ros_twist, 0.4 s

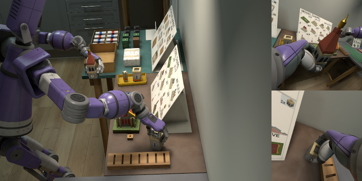R 366 -591 64, 0 0 -100, 43 -90 0, 42, tips 15 14 124, 24 71 125, 6 71 125, -9 35 64. L 411 -15 141, -57 -59 -57, -71 70 0, 38, tips 14 -18 124, 24 -71 125, 6 -72 125, -9 -34 67. Base. Camera -423 -1512 1166, 49 66 -57, 77 -63 -7

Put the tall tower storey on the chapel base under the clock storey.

right_twist: {linear: {x: 0.000, y: 0.000, z: 0.008}, angular: {x: 0.00, y: 0.00, z: 0.00}}
right_gripper: {position: 0.028}
right_thumb: {thumb_x: 0.000, thumb_y: 0.000, thumb_z: 0.000}
right_index: {index_x: 0.000, index_y: 0.000, index_z: 0.000}
right_middle: {middle_x: 0.000, middle_y: 0.000, middle_z: 0.000}
right_ring: {ring_x: 0.000, ring_y: -0.004, ring_z: 0.006}
left_twist: {linear: {x: 0.000, y: 0.000, z: 0.000}, angular: {x: 0.00, y: 0.00, z: 0.00}}
left_gripper: {position: 0.024}
left_thumb: {thumb_x: 0.000, thumb_y: 0.000, thumb_z: 0.000}
left_index: {index_x: 0.000, index_y: 0.000, index_z: 0.000}
left_middle: {middle_x: 0.000, middle_y: 0.000, middle_z: 0.000}
left_ring: {ring_x: 0.000, ring_y: 0.000, ring_z: 0.000}
cmd_vel: {linear: {x: 0.000, y: 0.000}, angular: {z: 0.000}}
